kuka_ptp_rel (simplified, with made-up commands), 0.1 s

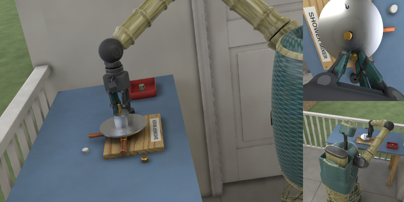R joints 136 16 45 99 135 63 149, 728 -6 85, 0 0 -100, 99 -11 0, 23. Torso joints 440. Base. Camera 163 1272 702, 30 -87 -39, -95 -27 -15

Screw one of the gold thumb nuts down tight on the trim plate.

PTP_REL {A1 -1.33, A2 1.29, A3 2.24, A4 0.12, A5 -2.17, A6 1.55, A7 -10.63}
